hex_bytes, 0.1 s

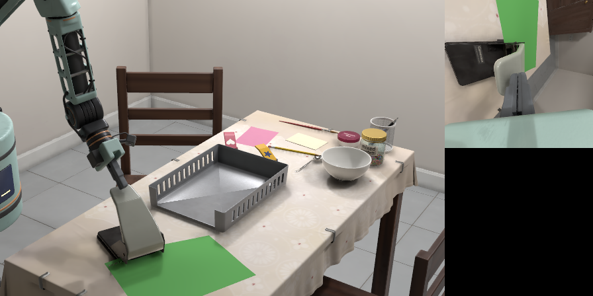R -220 840 1516, 49 72 -50, 50 -70 -51, 0. Camera 995, 1 43 90, 100 -2 0

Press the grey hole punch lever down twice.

818753830800800800FBF
